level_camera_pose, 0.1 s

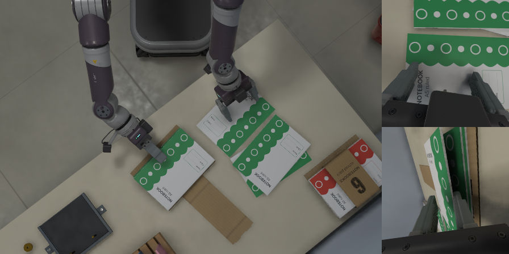R -90 1320 59, 65 46 -61, -34 89 31, 30. L 157 1341 211, 34 84 -43, -79 0 -61, 94. Base. Camera 1362, 0 99 11, 100 0 0
R477830265565546439466589531030 L539835303534584457421500439094 B500500500

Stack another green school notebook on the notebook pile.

L533837312531586460421500438094
